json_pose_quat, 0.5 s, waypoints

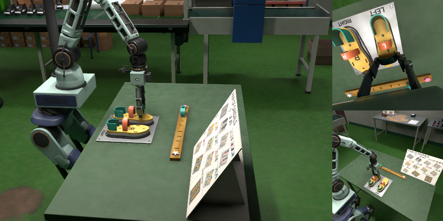R 397 -118 904, 0 0 -100, 0 100 0, 59. Base. Camera 719 -1611 1616, -12 89 -43, 99 13 -3
{"arm": {"position": [0.397, -0.118, 0.904], "rotation": [0.001, -0.002, 1.000, 0.001], "gripper": 0.059}, "base": [0.000, 0.000, 0.000]}

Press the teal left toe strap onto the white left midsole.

{"arm": {"position": [0.397, -0.118, 0.892], "gripper": 0.049}}
